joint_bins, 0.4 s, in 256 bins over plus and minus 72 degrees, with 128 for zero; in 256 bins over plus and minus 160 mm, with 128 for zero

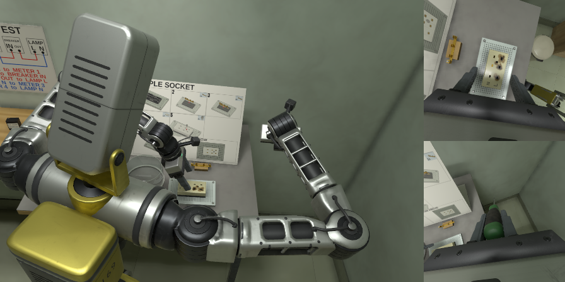R joints 94 72 -81 115 -111 73 -146, 509 -319 255, 64 -1 -77, 16 -98 14, 29. L joints 96 17 -111 108 -102 47 27, 387 -63 81, 14 -40 -91, -94 -35 0, 72. Torso joints 393. Base. Camera -283 -329 925, 71 21 -68, 35 -93 8

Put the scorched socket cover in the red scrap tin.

128 128 128 128 128 128 128 0 128 127 128 127 128 128 129 167 128 128 128 128
